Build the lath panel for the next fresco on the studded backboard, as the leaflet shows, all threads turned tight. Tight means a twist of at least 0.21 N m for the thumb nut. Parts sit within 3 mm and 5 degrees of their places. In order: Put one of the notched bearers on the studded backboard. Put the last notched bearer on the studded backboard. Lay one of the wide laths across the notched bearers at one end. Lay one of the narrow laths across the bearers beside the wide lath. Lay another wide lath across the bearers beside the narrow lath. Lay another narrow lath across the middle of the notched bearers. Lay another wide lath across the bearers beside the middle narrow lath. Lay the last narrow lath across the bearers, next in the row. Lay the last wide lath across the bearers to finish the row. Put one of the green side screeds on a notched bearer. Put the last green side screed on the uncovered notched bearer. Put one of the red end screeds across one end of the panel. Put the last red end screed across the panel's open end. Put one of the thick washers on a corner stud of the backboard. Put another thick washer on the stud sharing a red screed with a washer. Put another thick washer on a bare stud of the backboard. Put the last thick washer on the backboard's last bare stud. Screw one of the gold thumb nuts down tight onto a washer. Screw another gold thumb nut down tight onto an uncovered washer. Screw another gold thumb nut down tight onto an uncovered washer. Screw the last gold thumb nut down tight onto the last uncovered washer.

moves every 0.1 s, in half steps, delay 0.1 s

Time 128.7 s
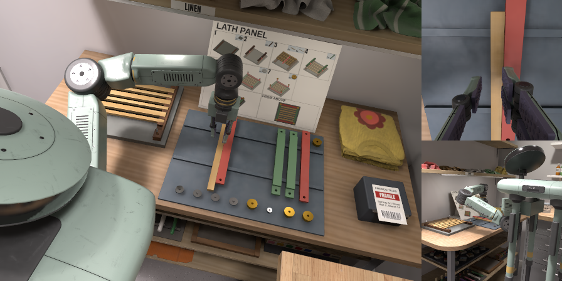C550 R525701420500600501598500480025e436652418

R483532457e484528509
R489530474e495534513
R497522486e501530513
R502510495e506518508
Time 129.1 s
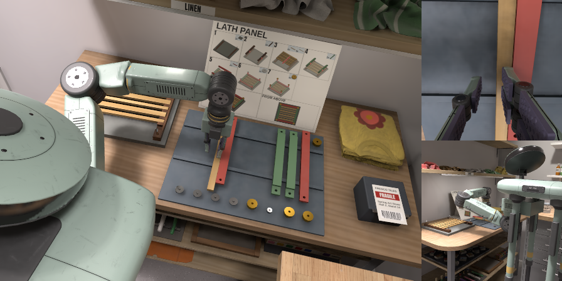C550 R522708412500600500598500481025e432657420

R504504498
R510500498
R516500496
R518500497
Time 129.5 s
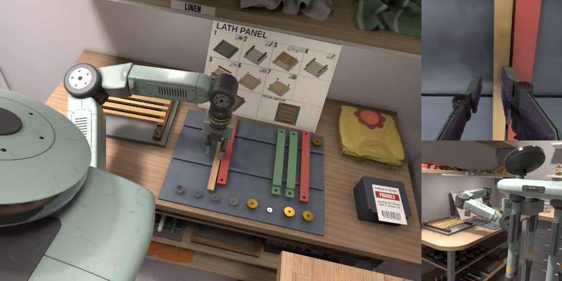C550 R523708411500600500598500481025e434659421

R516502498
hold
hold
R498502501
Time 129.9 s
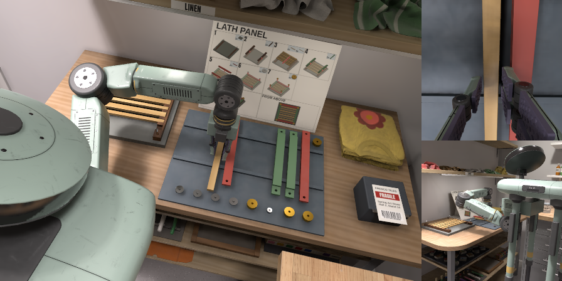C550 R526708410500600500598500481025e437658421

R496504502
R496506502
R498508501
R500508500
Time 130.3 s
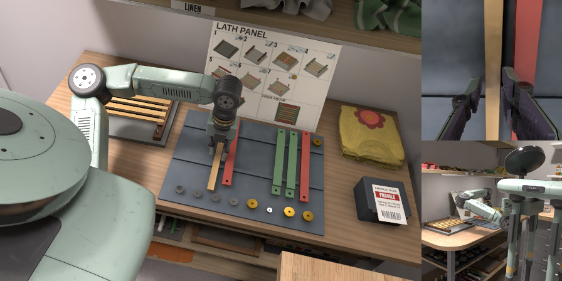C550 R525710411500600500598500481025e436659421

R500508500
hold
hold
hold
